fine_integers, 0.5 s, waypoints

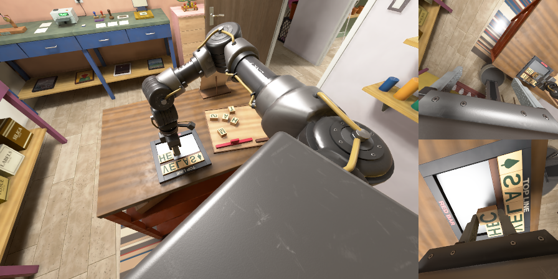R 476 -203 926, 1 0 -100, -94 35 0, 42. L 583 238 1314, 1 0 -100, 0 -100 0, 110. Base. Head -43 53. Camera 88 -50 1490, 45 -41 -79, -68 -73 -1
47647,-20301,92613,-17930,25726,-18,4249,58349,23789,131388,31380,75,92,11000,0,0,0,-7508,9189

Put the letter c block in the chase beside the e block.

47687,-20196,90754,-18067,25642,5,3463,58376,23770,131415,31412,0,13,11000,-12,-16,-3,-7501,9186
